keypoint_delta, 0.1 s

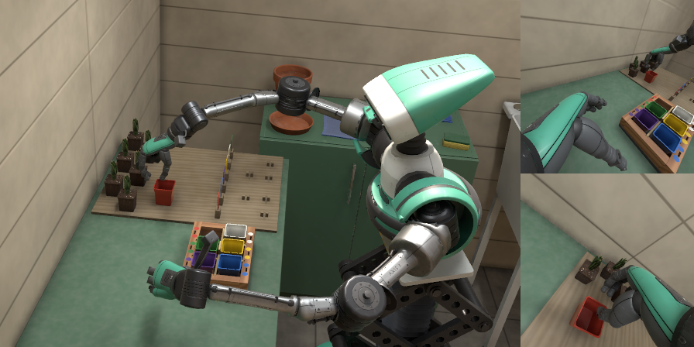R -223 1012 1599, -1 100 1, -100 -1 10, 26, tips 15 26 125, 24 68 126, 7 67 125, -10 40 66, -21 39 59. L -95 981 1133, 28 72 64, 91 0 -41, 96, tips 15 12 123, 21 -106 124, 4 -106 125, -13 -107 122, -28 -104 102. Base. Camera 1964, 4 52 85, 100 -7 0

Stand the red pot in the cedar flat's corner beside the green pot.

R500507499490501500510501498t500506500i500494500m499495500r500500499l500500500 L500500500 B500500500
